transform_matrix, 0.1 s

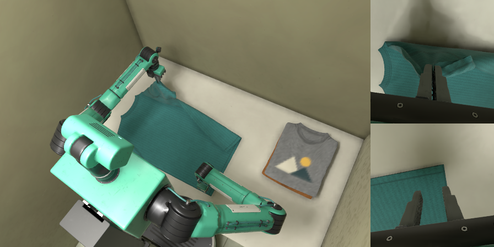R 327 -127 83, 0 0 -100, -100 -9 0, 32. L 635 402 220, 1 0 -100, 10 -99 0, 3. Base. Camera 6 -495 1792, 28 35 -89, 58 -80 -13
right matrix: 0.091 -0.996 -0.001 0.327 -0.996 -0.091 0.000 -0.127 0.000 0.001 -1.000 0.083; gripper: 0.032
left matrix: 0.994 0.105 0.007 0.635 0.105 -0.994 -0.003 0.402 0.006 0.003 -1.000 0.220; gripper: 0.003
base: 0.000 0.000 0.000

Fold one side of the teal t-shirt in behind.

right matrix: 0.065 -0.998 -0.002 0.352 -0.998 -0.065 -0.001 -0.122 0.001 0.002 -1.000 0.083
left matrix: 0.994 0.105 0.007 0.635 0.105 -0.994 -0.002 0.402 0.007 0.003 -1.000 0.220; gripper: 0.000
